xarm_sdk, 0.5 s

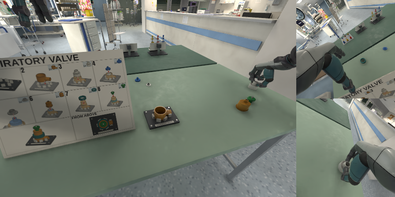R 666 -782 26, -1 -1 -100, 94 -33 0, 9, tips 24 36 133, 26 77 135, 8 54 91. L 769 190 355, 0 1 -100, -100 0 0, 119, tips 21 14 152, 30 -130 154, 6 -130 154. Base. Camera 264 -23 380, 76 -21 -62, -27 -96 0
right.set_servo_cartesian([665.6, -781.8, 26.1, -179.8, 0.4, 70.7])
right.set_gripper_position(64)
right.move_thumb(24.1, 36.0, 132.8)
right.move_index(26.5, 76.9, 134.9)
right.move_middle(8.4, 53.8, 91.5)
left.set_servo_cartesian([769.2, 190.2, 355.3, -179.9, 0.5, -90.0])
left.set_gripper_position(850)
left.move_thumb(21.4, 13.5, 151.9)
left.move_index(29.9, -129.6, 153.6)
left.move_middle(5.8, -130.1, 154.5)
base.move(0.0, 0.0, 0.0)

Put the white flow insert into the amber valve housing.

right.set_servo_cartesian([665.9, -780.9, 38.4, -179.8, 0.4, 70.7])
right.set_gripper_position(0)
right.move_thumb(24.6, 42.0, 131.1)
right.move_index(27.5, 71.9, 132.9)
right.move_middle(8.4, 53.6, 83.7)
left.set_servo_cartesian([769.2, 190.2, 355.4, -179.9, 0.5, -90.0])
base.move(0.0, -0.1, 0.0)
